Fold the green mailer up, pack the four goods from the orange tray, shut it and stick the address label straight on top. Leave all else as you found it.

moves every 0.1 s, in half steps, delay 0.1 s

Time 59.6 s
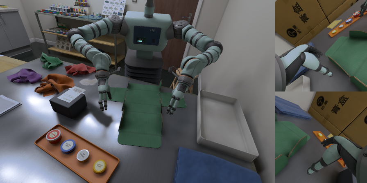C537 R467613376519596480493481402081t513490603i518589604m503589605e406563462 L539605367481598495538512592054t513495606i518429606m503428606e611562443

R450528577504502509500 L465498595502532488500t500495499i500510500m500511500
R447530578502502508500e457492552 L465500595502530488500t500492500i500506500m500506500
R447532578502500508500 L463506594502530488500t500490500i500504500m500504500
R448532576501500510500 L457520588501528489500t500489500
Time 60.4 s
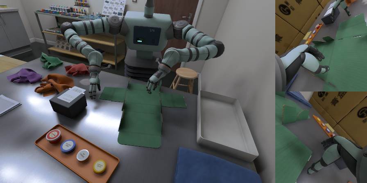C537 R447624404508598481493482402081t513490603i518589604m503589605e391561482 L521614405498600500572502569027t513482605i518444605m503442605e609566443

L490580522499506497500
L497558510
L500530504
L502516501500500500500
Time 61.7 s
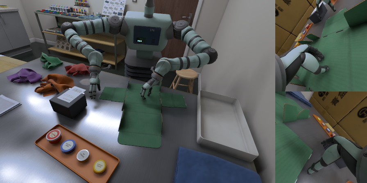C537 R447624405507598482493482402081t513490603i518589604m503589605e392561481 L518628409500600500576500566026t512480604i517441605m503443604e607574444

Lt501490498
Lt501493499i500502500
Lt501495500i500501500m500499501
Lt501496500i500500501
R501502498 Lt501497500i500499500
R501508498 Lt501498500m500498500
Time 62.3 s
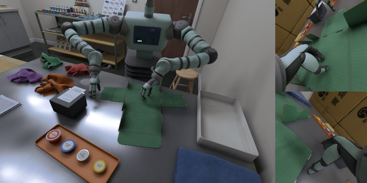C537 R447624404507598482493482402081t513490603i518589604m503589605e392561481 L518628410500600500576500565023t512480604i517445604m503444604e607574443

R501512498 Li500498500
R503514499 Lt501499501i500498501m500498501
R503512499 Lt501496501i500499501m500499501
R505506498 Lt501493499i500501500m500501500
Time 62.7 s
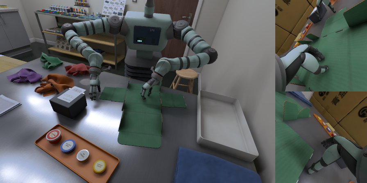C537 R447627404507598482493482402081t513490603i518589604m503589605e392563481 L518628410500600500576499565023t512480604i517445604m503443604e607574443

R510500499501498494500 Lt501494499
R517500498499496481500t501500500 Lt501496499i500499500m500499500
R520500497498496471500 Lt501497500
R520502497497496469500t502500500
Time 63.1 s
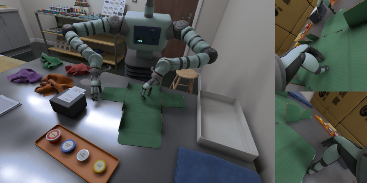C537 R450627404517597482493483402081t510489603i518589604m503589605e392564482 L518628410500600500576500565023t512480603i517445604m503443604e607574443

R517502498497496473500 Lt501495500i500500501m500500501
R513502498t510501502 Lt501493500
R510502499499500490500t513502502
R507500499497498480500t515502502 Lt501494500m500499500
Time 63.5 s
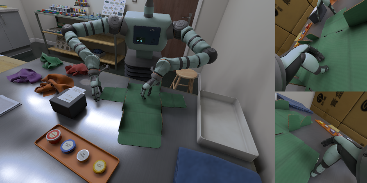C537 R452627404531593482493483402081t503488601i518589604m503589605e391564483 L518628410500600500576500565023t512480604i517446604m503444605e607574443

R504498500496496470500t518502502 Lt501496500i501498500
R503494499496498466500t520502502 Lt501497500
R504490497495498468500t519503502 Li501497500m500499500
R505486498497498469500t520503502 Lt501498500i500497501
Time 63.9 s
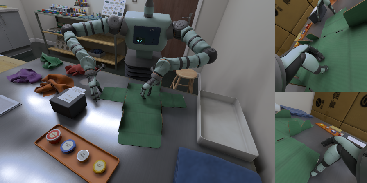C537 R452626404550584482494483402081t504488602i518589604m503589605e389565488 L518628410501600500576499565023t511480604i518445604m503443604e607574443

R508482498499500477500t522504502
R515476497t523504502
R524474498499502497500t524505502
R530472496t523506502
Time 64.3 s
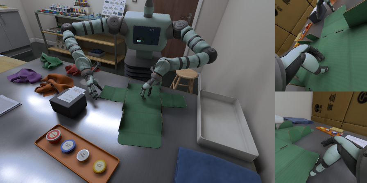C537 R452622404560578483494483402081t507488602i518589604m503589605e388563489 L518628410501600500576499565024t510481604i517446604m503443604e607574443

R535474495e504498489 Lt504494500i500497501
R540480495t514509502e505504487 Lt506492500i500498501
R544492495t510509502e507524488
R541506493t504509503
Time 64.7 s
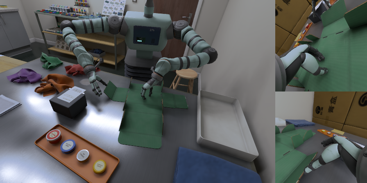C537 R457616404561578483495483402081t524487602i518589604m503589605e389559487 L519628409501600500576499565026t506484604i517446604m503443604e607574443

R532504493
R523482497t497503501 Lt506493500i501497501
R522468498t495502501 Lt506494500
R525464496t494501501
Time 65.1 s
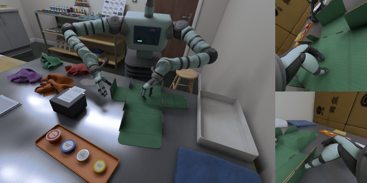C537 R464615403561577482493483402081t526493604i518589604m503589605e390563484 L519628409501600500576499565026t507484604i517446604m503443604e607574443

R528468495t494500500
R530472496t497499500 Lt506495500
R531474497t496499500
R534478496t497499500 Lt506494500
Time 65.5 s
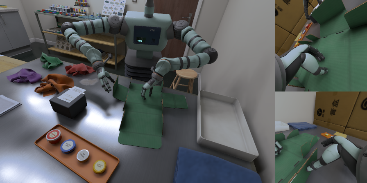C537 R471608402561577482493482402081t517492604i518589604m503589605e392561480 L519628409501600500576499565027t507484604i518446604m503443604e607574443

R529484498t497499500 Lt506493500
R513492498t499498499 Lt506492500
hold
hold
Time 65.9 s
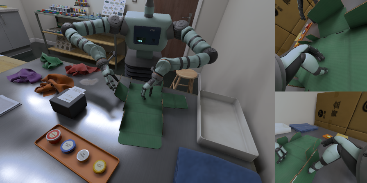C537 R475605402561577482493482402081t512491604i518589604m503589605e393561478 L519628409501600500576499565027t507484604i518447604m503443604e607574443

R481500501501502507500t501498500
R442504504503504520500t502498500 Lt506493500
R418492507503506531500
R423464507503508536500t502498500
